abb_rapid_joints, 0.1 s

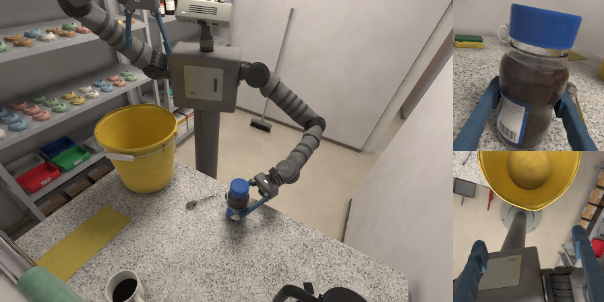R joints 148 37 -91 100 -95 147 -165, 304 -154 481, 0 0 -100, 0 -100 0, 124. L joints 26 60 -41 104 -53 23 -80, 597 201 64, 61 -77 -17, -78 -62 0, 73. Camera 1083 171 746, -75 -3 -66, -10 99 6
T_ROB_R: MoveAbsJ [148.1,36.9,-90.8,99.8,-94.5,146.9,-164.9], vmax, fine, tool0;
T_ROB_R: g_MoveTo 124.0;
T_ROB_L: MoveAbsJ [25.9,59.7,-41.2,104.1,-53.5,23.2,-79.7], vmax, fine, tool0;
T_ROB_L: g_MoveTo 73.5;

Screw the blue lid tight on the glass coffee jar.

T_ROB_L: g_MoveTo 55.5;
